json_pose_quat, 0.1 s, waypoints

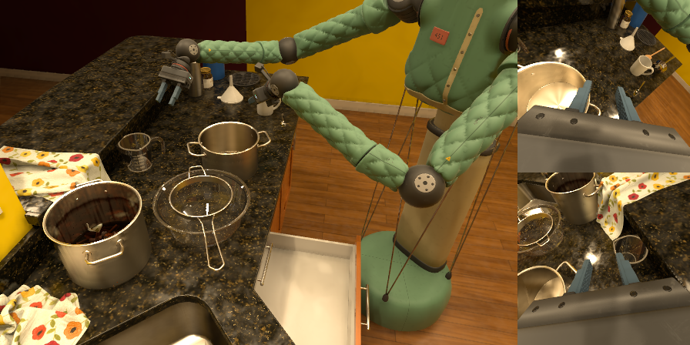R 923 -560 1167, 68 40 -61, 55 -83 7, 44. L 644 -379 1174, -4 -80 -60, -100 0 8, 44. Camera 1318 665 1799, -43 -66 -61, -84 54 0
{"right": {"position": [0.923, -0.560, 1.167], "rotation": [0.098, -0.854, -0.274, -0.432], "gripper": 0.044}, "left": {"position": [0.644, -0.379, 1.174], "rotation": [0.339, 0.646, -0.619, 0.291], "gripper": 0.044}}

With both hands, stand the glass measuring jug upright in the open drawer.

{"right": {"position": [0.981, -0.568, 1.100], "rotation": [0.096, -0.853, -0.273, -0.434], "gripper": 0.038}, "left": {"position": [0.627, -0.481, 1.124], "rotation": [0.340, 0.645, -0.620, 0.291], "gripper": 0.038}}
